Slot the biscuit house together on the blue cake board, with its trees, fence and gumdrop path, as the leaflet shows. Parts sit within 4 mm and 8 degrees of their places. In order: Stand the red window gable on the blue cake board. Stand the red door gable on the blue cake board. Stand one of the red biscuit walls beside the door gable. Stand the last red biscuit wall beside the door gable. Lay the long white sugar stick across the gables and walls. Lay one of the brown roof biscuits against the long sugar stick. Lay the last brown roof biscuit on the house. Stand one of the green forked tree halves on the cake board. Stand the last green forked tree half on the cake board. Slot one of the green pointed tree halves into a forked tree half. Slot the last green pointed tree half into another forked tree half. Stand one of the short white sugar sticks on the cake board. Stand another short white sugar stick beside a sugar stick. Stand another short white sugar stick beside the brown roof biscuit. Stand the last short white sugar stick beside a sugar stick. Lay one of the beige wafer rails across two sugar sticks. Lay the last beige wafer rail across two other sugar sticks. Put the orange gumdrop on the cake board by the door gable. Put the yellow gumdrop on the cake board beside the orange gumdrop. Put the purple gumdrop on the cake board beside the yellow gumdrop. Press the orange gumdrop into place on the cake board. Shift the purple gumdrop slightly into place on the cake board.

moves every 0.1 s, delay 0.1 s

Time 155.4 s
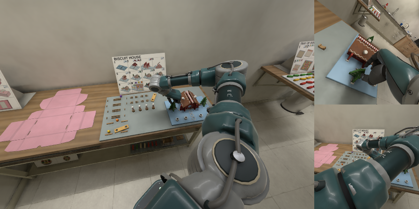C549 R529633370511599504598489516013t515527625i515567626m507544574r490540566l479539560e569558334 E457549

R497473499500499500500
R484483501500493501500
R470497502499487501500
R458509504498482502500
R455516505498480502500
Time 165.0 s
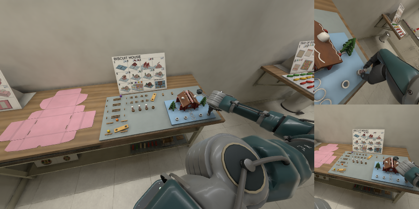C549 R590642359502600502576497565006t515530625i516558627m507544566r490542558l479540553e612570272 E457549

Rt500498500i499507499r500500504
Ri500501499m500501504r500500503l500499504
R499498499i500500499m500500502
R499492499t500496500i500505500m500500502r500500502
R499484499m499500502l501500501
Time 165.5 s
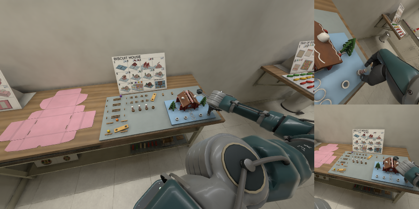C549 R590641359502600502576497565015t515526625i515567625m507544571r490542563l478539558e612570272 E457549

R499477500e501499495
R497471500m500500502r500499501e501499495
R492465501e501497499
R484463502500499499500r500499501e500495507
R468468505500498500500r500499501e498495519
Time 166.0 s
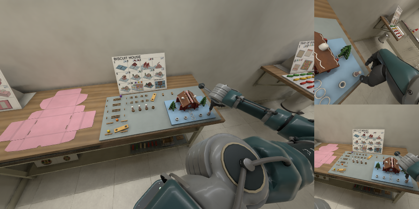C549 R588627359502600502576497565021t515522625i515572626m506544574r490541565l479539559e612568271 E457549

R454477507500497500500e495497531
R445488508500496500500e492499539
R443496508500496500500r500500501
R442502508500496500500
R442505508500496500500
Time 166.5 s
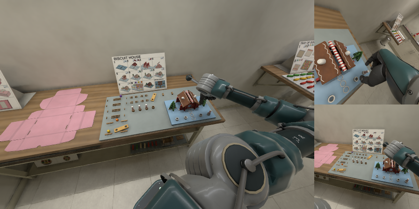C549 R565620362502600503572496570022t515522625i515572626m507544574r490540566l479539559e608566290 E457549

R442506508499496500500
R443506507499496500500
R443506507500496500500
R443506507500496500500
R443506507500496501500
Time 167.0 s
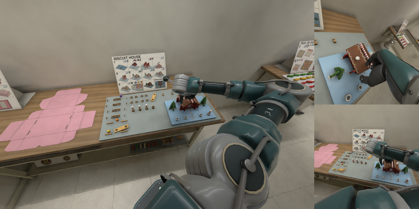C549 R537623365503600502567496574022t515522625i515572626m507544574r490540566l479539559e592559317 E457549

R443505507500496501500
R443505507500496501500e451487537
R443505507500496500500
R444505507500496500500
R445506506500496500500
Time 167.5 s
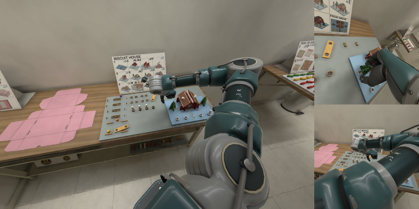C549 R509626369503600502562497579022t515522625i515572626m507544574r490540566l479539559e567553336 E457549

R446509506500496501500
R449512505500496501500e452499516
R458518504e457502512
R469520503501498500500
R482521501
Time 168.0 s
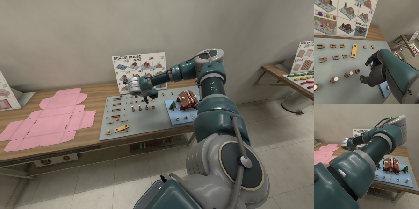C549 R486631372503600502557497582022t515522625i515572626m507544574r490540566l479539559e547552342 E457549

R492518500
R498510500
R500503499500499501500
hold
R500499498
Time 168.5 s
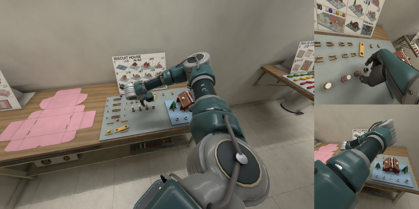C549 R482640373502600502556497583022t515522625i515572626m507544574r490540566l479539559e541556344 E457549

hold
hold
hold
R501499498
hold
hold
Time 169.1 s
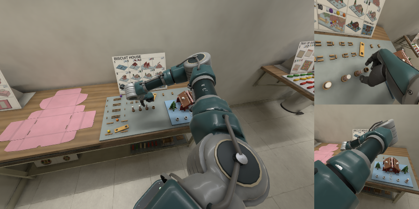C549 R482640372502600502556497583022t515522625i515572626m507544574r490540566l479539559e541556344 E457549

hold
R500504498t500505500i500496500
R500509498t500507500i500494500
R500513498i500494500
R500512499t500506500i500494500
R500509499t500505500i500494500
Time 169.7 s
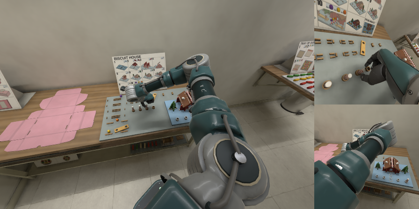C549 R482643372502600502556497583012t515528625i515567626m507544574r490540566l479539559e541558344 E457549

R500506499t499505500i500494500
Rt499506500i500493500
Rt500506500i501493500
Rt500506500i501493500
Rt501504499i501496499
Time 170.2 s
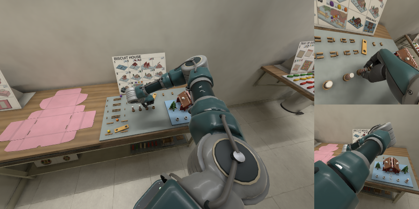C549 R482646372502600502556497583002t515535625i516559627m507544574r490540566l479539559e540559344 E457549

Rt501508497i501492497m500500498r500500498l500500499
Rm500500497r500500497l500500497
Rt501511497i502490497m500500497
Rm500500497r500500497
Rm500500497r500500497l501501498
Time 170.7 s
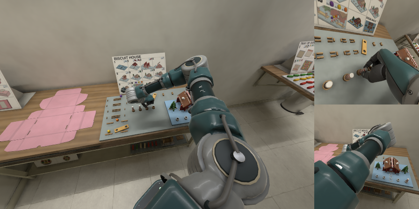C549 R482646372502600502556497583000t515536625i516558626m507544571r490540563l479539557e540559344 E457549

R500495499
R500489499m500500497r500500497l500501498
R500481498e504490500
R500475498t501509497m500500497r499501498l500501498e504488499
R506470497e512488498
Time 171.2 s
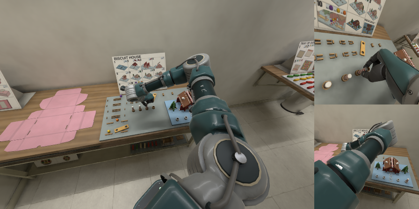C549 R482639372502600502556497583000t515536625i517558626m507544567r490540559l479541554e541556344 E457549

R518469494e525489495
R534473492e539491491
R546480490
R552486489
R554490488
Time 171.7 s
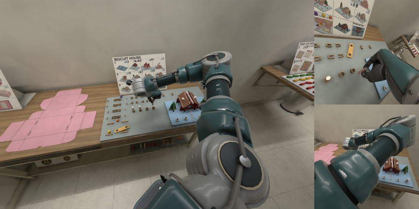C549 R499629369502600502556497583000t515536625i517558626m507544566r490541559l479541553e562554338 E457549

R554492488
R554493488
R554493488e554515459
R555493487e553518452
R555493487e548521448
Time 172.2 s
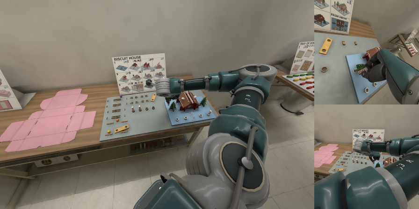C549 R523625365501600502556498583000t515536625i517558626m507544566r490541559l479541553e584556325 E457549

R555493487e545520443
R554493488
R555493488
R555495488
R555498488e522510438
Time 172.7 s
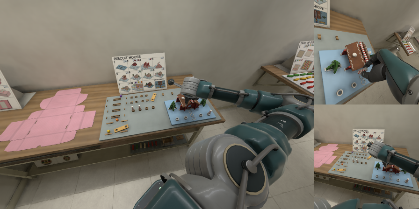C549 R550621359501600502556498583000t515536625i517558626m507544566r490541559l479541553e605565297 E457549

R552505488e516509442
R547514489t502510498r500501499e510506451
R538523492e505503465
R525528495
R512527497
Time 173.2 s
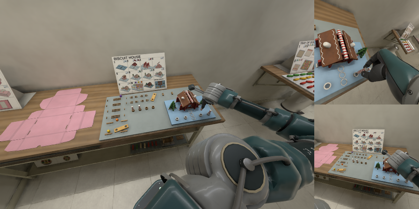C549 R573627355501600502556498583000t515536625i517558626m507544566r490542558l479541553e612568271 E457549

R504523498
R501515499
hold
R498501500
hold
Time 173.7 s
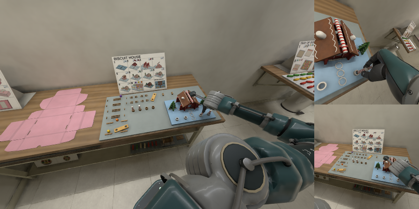C549 R575635355501600502556498583000t516536625i517558626m507544566r490542558l479541553e612569269 E457549

hold
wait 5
R498500501500500499500
R498502501500500498500
R498504501501500498500
R499505500
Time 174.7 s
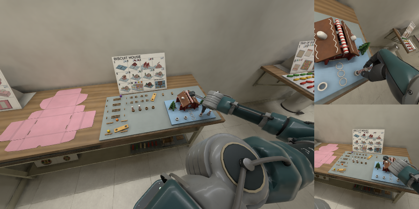C549 R575636355503600502556497583000t516536625i517558626m507544566r490542558l479541553e612569271 E457549

R499505500
R499505499
R499505500
R499505500
R499506500
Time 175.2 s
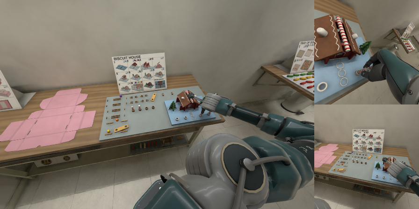C549 R575638355503600503556496583000t516536625i517558626m507544566r490542558l479541553e612569271 E457549

R499506499t503510497
R499505499
R499505500e499503502
R499504500e499504501
hold
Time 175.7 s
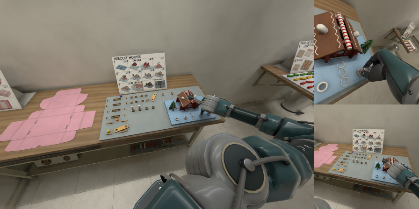C549 R575641355503600503556496583000t517536625i517558626m507544566r490542558l479541553e612570272 E457549

R499500499
hold
hold
R499499500t500505499i500495499
Rt500499500i500499500
